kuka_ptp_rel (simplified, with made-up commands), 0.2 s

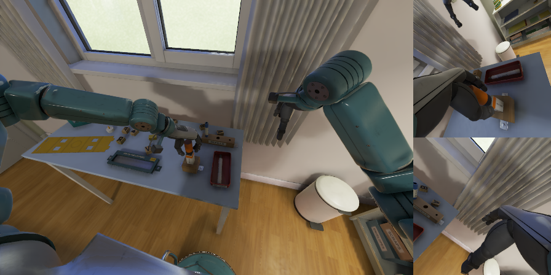R joints 73 19 -45 105 33 -109 50, 565 -107 247, 0 0 -100, 100 0 0, 96, tips 15 -12 123, 21 106 124, 4 106 125. L joints 112 59 -120 122 68 -36 27, 464 183 122, -1 0 -100, -70 72 1, 37, tips 15 -21 124, 24 -73 126, 7 -73 125. Torso joints 253. Base. Camera 166 23 547, 66 20 -73, 29 -96 0

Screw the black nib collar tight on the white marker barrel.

R: PTP_REL {A1 0.04, A2 0.04, A3 0.07, A4 0.17, A5 0.05, A6 -0.13, A7 0.04}
L: PTP_REL {A1 -7.13, A2 -0.23, A3 8.28, A4 5.18, A5 -15.41, A6 -13.97, A7 25.50}
L: GRIP(37.2)
